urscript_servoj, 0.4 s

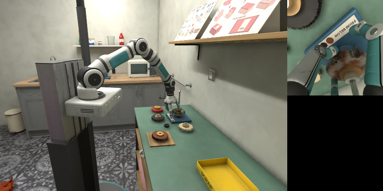R joints -48 57 81 -6 37 38, 505 466 886, 11 3 -99, 97 24 11, 115, tips 0 -3 145, 51 -16 147, 57 76 143, -59 77 142, -51 -17 146. Torso joints 784. Base. Camera 493 -767 1413, -17 94 -30, 98 18 0
servoj([-0.8307, 0.9932, 1.4111, -0.0976, 0.6439, 0.6667])
rq_move(70)
set_thumb([0.000, -0.003, 0.145])
set_index([0.051, -0.016, 0.147])
set_middle([0.057, 0.076, 0.143])
set_ring([-0.059, 0.077, 0.142])
set_little([-0.051, -0.017, 0.146])
set_torso([0.784])
set_base([0.000, 0.000, 0.0000])

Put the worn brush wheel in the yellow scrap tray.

servoj([-0.8274, 0.9703, 1.4062, -0.0926, 0.6762, 0.6580])
rq_move(96)
set_thumb([0.000, -0.002, 0.143])
set_middle([0.048, 0.069, 0.147])
set_ring([-0.051, 0.070, 0.146])
